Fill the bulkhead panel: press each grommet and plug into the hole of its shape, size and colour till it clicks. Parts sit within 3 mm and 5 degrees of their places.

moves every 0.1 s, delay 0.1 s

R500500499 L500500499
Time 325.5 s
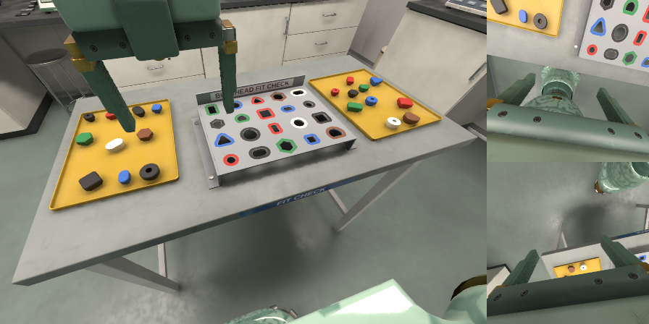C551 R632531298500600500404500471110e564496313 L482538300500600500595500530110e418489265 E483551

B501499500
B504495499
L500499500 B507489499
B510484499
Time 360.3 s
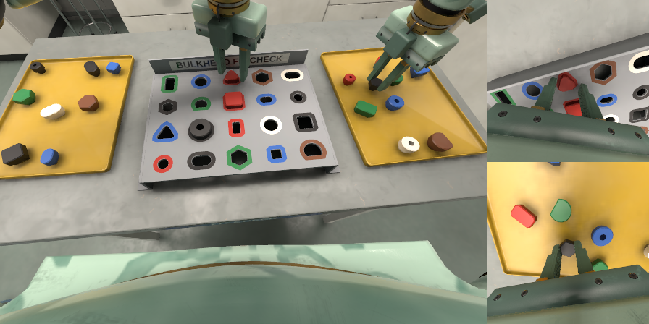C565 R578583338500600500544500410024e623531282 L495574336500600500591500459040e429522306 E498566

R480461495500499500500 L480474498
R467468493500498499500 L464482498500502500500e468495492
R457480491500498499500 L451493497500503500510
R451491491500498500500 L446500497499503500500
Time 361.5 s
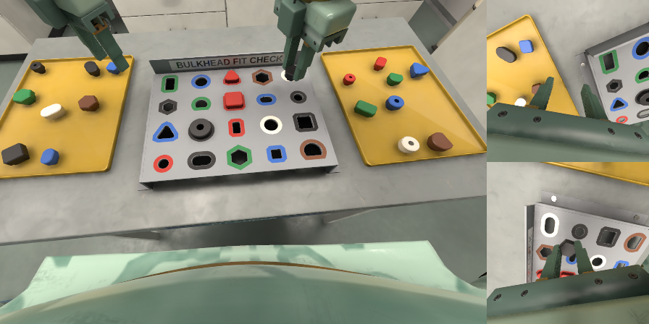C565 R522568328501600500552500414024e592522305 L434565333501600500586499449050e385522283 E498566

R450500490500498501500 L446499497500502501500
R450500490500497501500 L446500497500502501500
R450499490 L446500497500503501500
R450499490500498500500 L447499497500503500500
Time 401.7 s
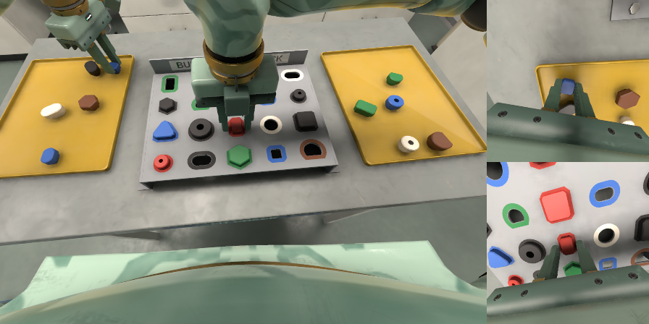C565 R498577304500600500599500510031e570524312 L420585354500600500480500402022e391544289 E498566

R501488499 L500484499
R508483501 L503471497500502500500
R521483504 L507460495500505500500
R531488507 L516457490500509500500
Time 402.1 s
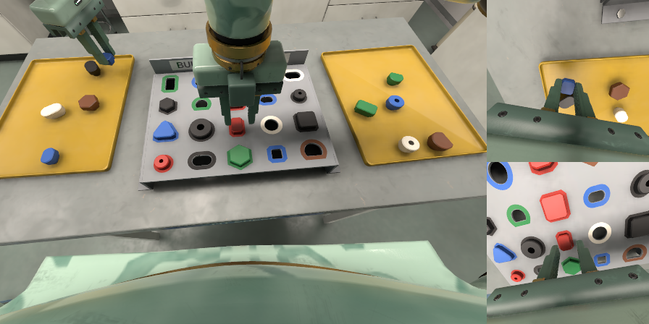C565 R501572305500600500600500510031e572521311 L421576353500600500478500402022e391540289 E498566

R535493508 L527462483499513500500
R537497508500500499517 L535474476499514500500
R537499508 L541488472500514500500
R537500509 L545496469500515499500
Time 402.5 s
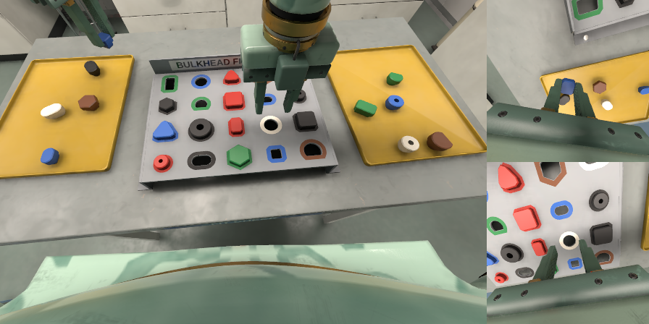C565 R517569308500600500600500510048e586519307 L433562345499600501460500408022e391530290 E498566

R537500509 L546499469499515499500
R537499508 L546500469499515500500
R537499508 L546500469499515500500e517500512
R537500508501499500500 L546500469499515499500
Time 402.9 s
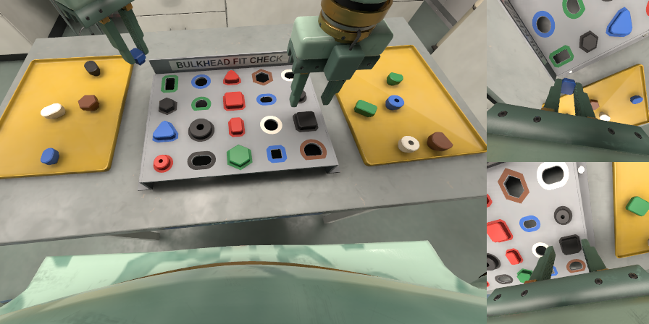C565 R533569312500600499599500510048e602519300 L453562332499600501440500420022e395528292 E498566

R537500508 L546500470499515499500
R537499508500500499500 L546500469499515500500
R537499509 L546500469500514500500
R537499509 L546500469500514499500
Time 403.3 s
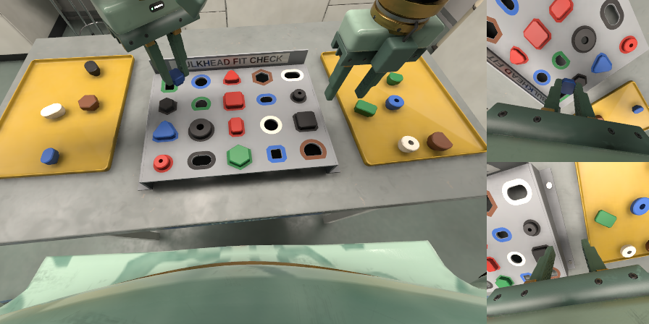C565 R550569316500600499599500511048e615519290 L474562318499600500423499436022e405527299 E498566

R537500508 L546499469499515499500e537500514
R537500508 L545499470499515499500e542502513
R537499509 L545500470500515499500
R537500509501500499500 L545501469500515499500
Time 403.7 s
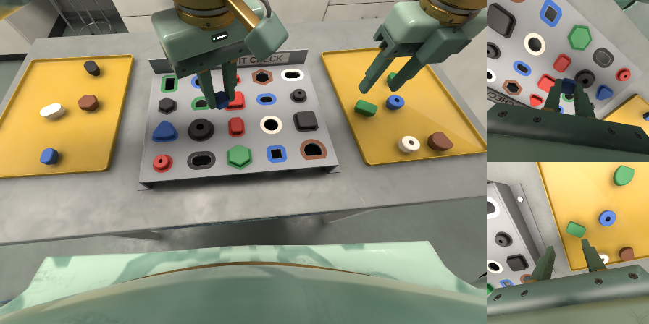C565 R566569320500600499599501511048e624521280 L494562305500600500411500455022e422525305 E498566

R537502508 L545503469500514499500
R535507508 L540509473500514500500
R531515507 L531519480500515500500
R523518505 L520522487500513499500e523528500
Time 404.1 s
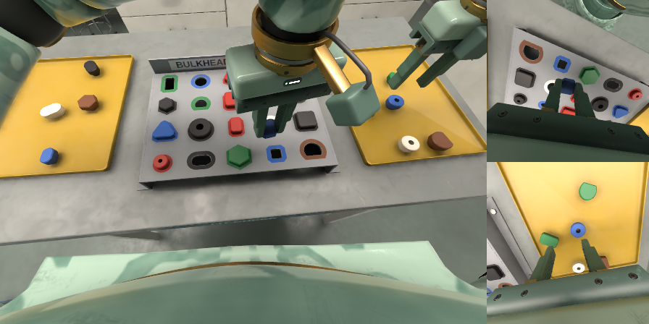C565 R584573324500600500599500511048e630524270 L514566292499600500402499479022e445528307 E498566

R511517503 L508518494500510499500
R503512501 L502512498500506499500
L500505499
hold
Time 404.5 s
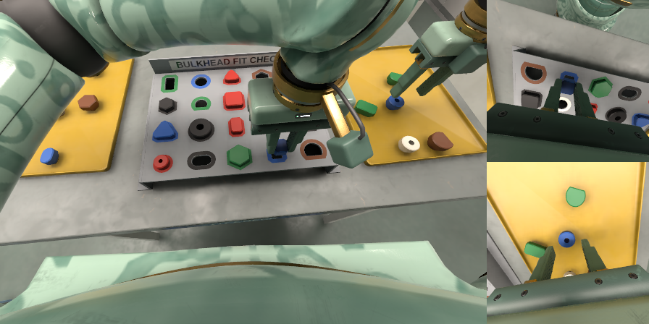C565 R587579325500600500599500511048e631526269 L517572290500600500401500489023e448535307 E498566

hold
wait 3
R499500499
hold
hold
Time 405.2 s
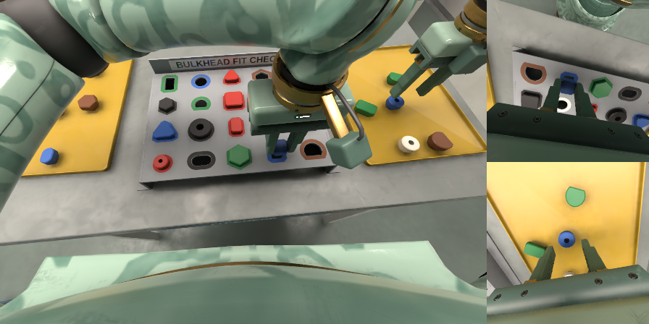C565 R587579325500600500599500511048e631526269 L516572290500600500401500489025e448536307 E498566

hold
R499504501 L499502499500501500500
R499509502 L499505499
R499512501 L499506500
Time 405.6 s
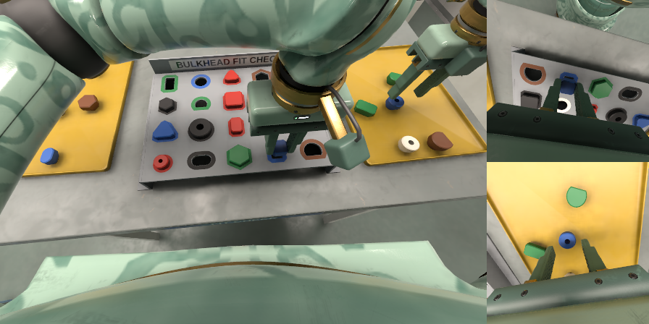C565 R586580325500600500599500511048e631526269 L516573290500600500401500489025e448536307 E498566

R499513500 L499507500
R500511499 L500509499
R500508499 L500511499
R500504500 L500511499
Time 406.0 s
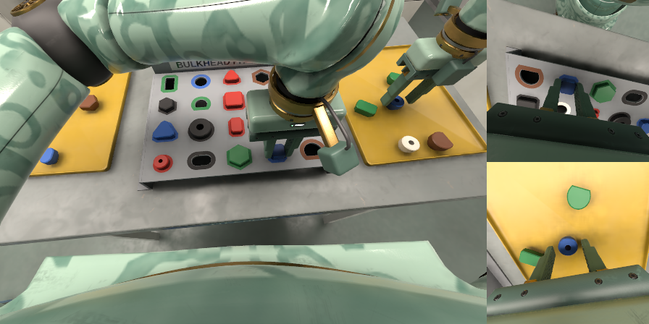C565 R586585325500600500599500511048e631528269 L516577290500600500401500489025e448539307 E498566

R500501500500500500460 L500512499
R500501500500500500460 L500509499
R500501500500500500464 L500504499
L500500499
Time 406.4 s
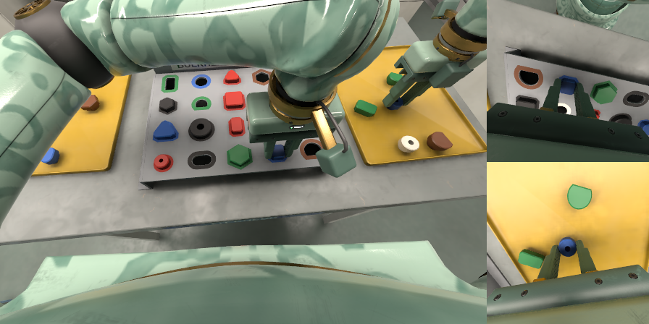C565 R586586326500600500599500511028e631529270 L516577290500600501401500489025e448540307 E498566

L500497499
L500496499
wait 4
L500496499499500501510
hold
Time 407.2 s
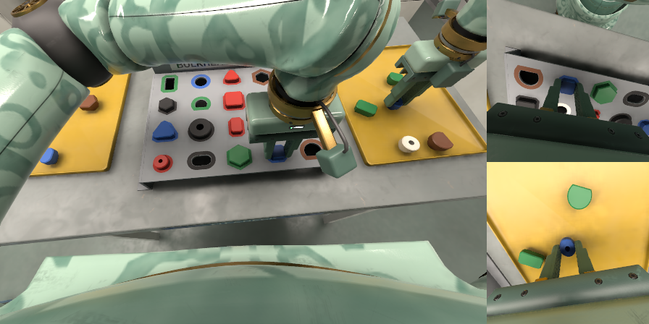C565 R586586325500600500599500511026e631528269 L516577290500600501401501489025e448539307 E498566

hold
L500500500500500500500
R500495500 L500496500
R499484500 L499488500e500493500
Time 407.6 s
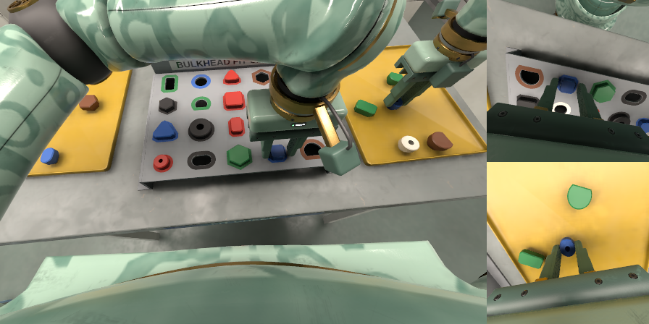C565 R586586325500600500599500511026e631529270 L516576290500600500401500489035e448538307 E498566

R494471500 L491483500
R485462500 L476483499
R473463502e488480517 L461487500
R460474503 L451493501
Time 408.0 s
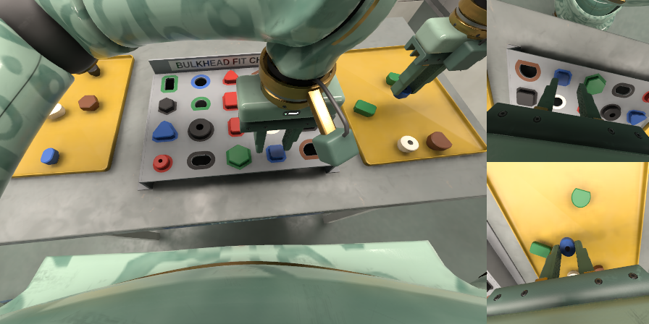C565 R583575326500600500599500511026e629525272 L511570290500600500401500489035e443534308 E498566

R451486503 L447498501e448501495
R447495504500500501500 L447500501
R447499504 L447500501e443496485
R447499503 L447499500499500501500
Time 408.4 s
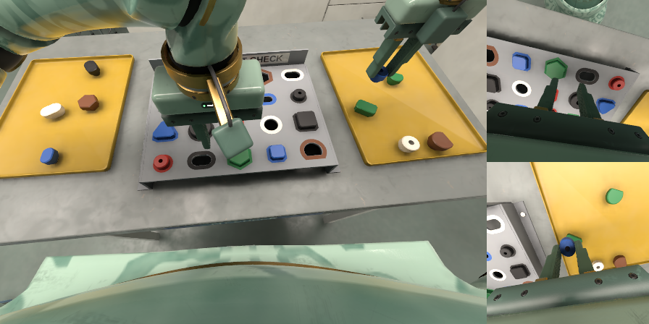C565 R563568327501600500599499511026e620519284 L489568291501600500401501489035e420533305 E498566

R447500503 L447500499
R447500504 L446500500
R447500504 L446500501e446498461
R447499503500500501500 L447500500
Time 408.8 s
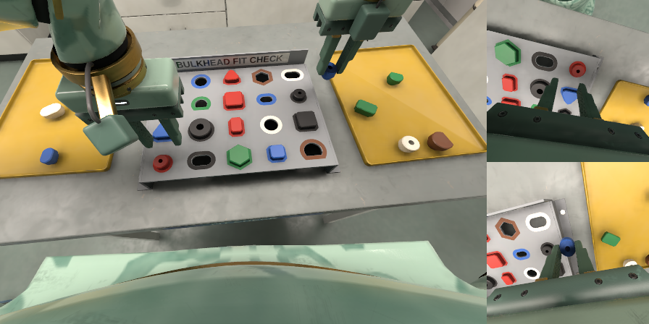C565 R540568329501600500599499511026e604518298 L466568291500600500401500489035e396533293 E498566

R448500503 L447500500
R448500504 L447500500
R447499504 L447500501
R447499503 L446500501
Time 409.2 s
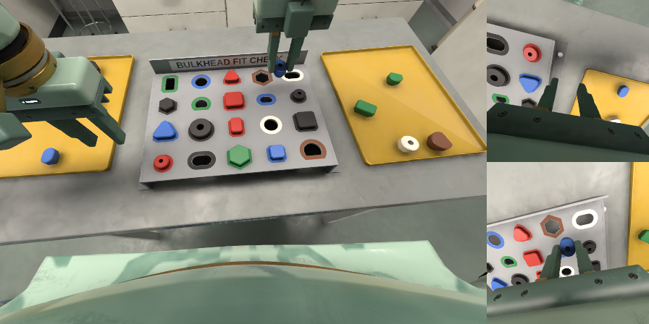C565 R516568332500600500599500511026e584517308 L442568291500600500401500489035e375534272 E498566

R448500504 L446501500500499500500
R448501504 L447502500
R451503504 L452507501
R457507504 L459515501
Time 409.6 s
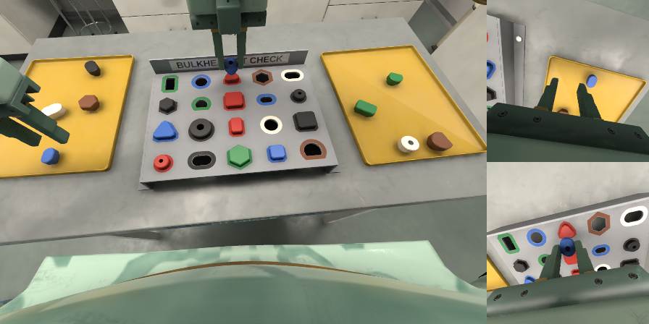C565 R492568333501600500599499511026e560517311 L418569292501600500401501489035e365534248 E498566

R469511503500500501500 L471519500
R484512502 L486518500
R495509502 L496512500
hold
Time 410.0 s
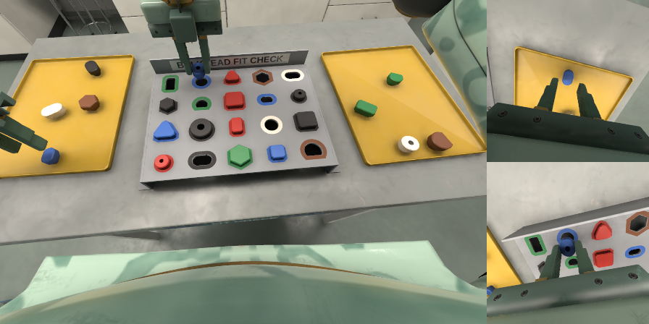C565 R478572334500600500599500511026e546520310 L405576292500600500401500489035e363533235 E498566

R500500500
hold
hold
hold
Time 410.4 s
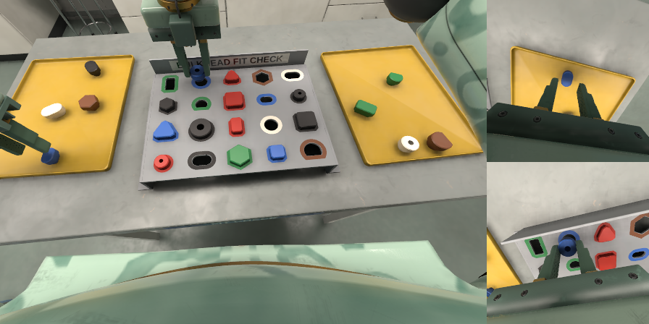C565 R478573335500600500599500511030e545520310 L405578292500600500401500489035e363533235 E498566

hold
R501499500 L501500499
hold
R501500499 L501500500
